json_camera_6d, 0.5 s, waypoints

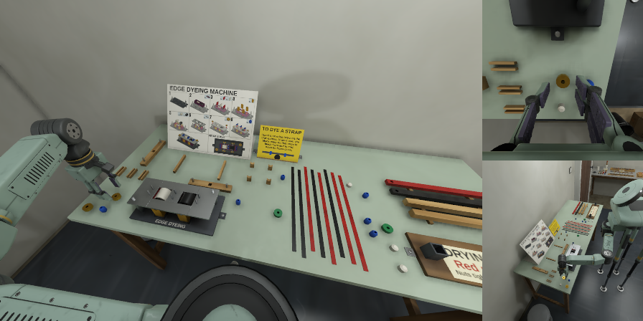R -470 104 605, 0 72 69, -20 68 -70, 46. Base. Camera 552, 0 -72 -70
{"arm": {"position": [-0.470, 0.104, 0.605], "rotation": [0.980, 0.139, -0.144, -0.200, 0.681, -0.705], "gripper": 0.046}, "base": [0.000, 0.000, 0.000]}

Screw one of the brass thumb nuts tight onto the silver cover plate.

{"arm": {"position": [-0.470, 0.129, 0.628], "rotation": [0.980, 0.139, -0.143, -0.199, 0.681, -0.704], "gripper": 0.046}, "base": [0.000, 0.000, 0.000]}
